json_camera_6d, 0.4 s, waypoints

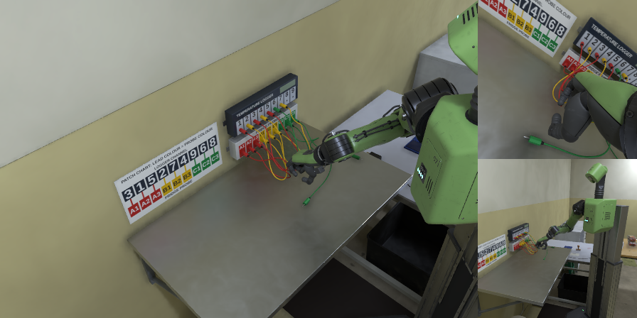R 201 66 1337, -1 73 68, -70 -49 52, 10, tips 17 29 106, 18 64 107, 7 44 74, -10 40 66. Base. Camera 1030, -8 -76 -65
{"arm": {"position": [0.201, 0.066, 1.337], "rotation": [-0.711, 0.472, -0.521, -0.703, -0.489, 0.517], "gripper": 0.010, "thumb": [0.017, 0.029, 0.106], "index": [0.018, 0.064, 0.107], "middle": [0.007, 0.044, 0.074], "ring": [-0.010, 0.040, 0.066]}, "base": [0.000, 0.000, 0.000]}

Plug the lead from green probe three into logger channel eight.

{"arm": {"position": [0.247, 0.084, 1.366], "rotation": [-0.586, 0.648, -0.486, -0.797, -0.351, 0.492], "gripper": 0.009, "thumb": [0.017, 0.029, 0.106], "index": [0.017, 0.064, 0.107], "middle": [0.007, 0.044, 0.073], "ring": [-0.010, 0.041, 0.066]}, "base": [0.000, 0.000, 0.000]}
